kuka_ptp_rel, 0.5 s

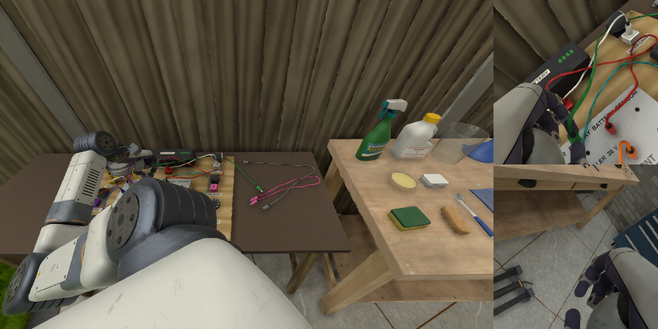R joints -46 70 68 124 79 -79 16, 392 -471 1092, 0 0 -100, 100 0 0, 6, tips 18 32 106, 18 62 108, 7 44 74, -10 40 66, -22 39 59. L joints -51 21 88 102 71 -80 -12, 49 676 926, 5 -17 -98, -69 -72 9, 2, tips 18 -35 106, 18 -58 109, 7 -45 63, -10 -43 56, -22 -42 50. Torso joints 731. Base. Head 58 43. Camera 93 70 1447, 38 62 -69, 85 -52 0

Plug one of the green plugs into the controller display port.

R: GRIP(6.7)
L: PTP_REL {A1 1.61, A2 5.00, A3 0.65, A4 -15.93, A5 15.48, A6 -6.92, A7 -23.70}
L: GRIP(0.0)
L: SET_thumb({thumb_x 0.8, thumb_y -2.1, thumb_z -1.1})
L: SET_index({index_x 0.8, index_y 2.0, index_z -1.0})
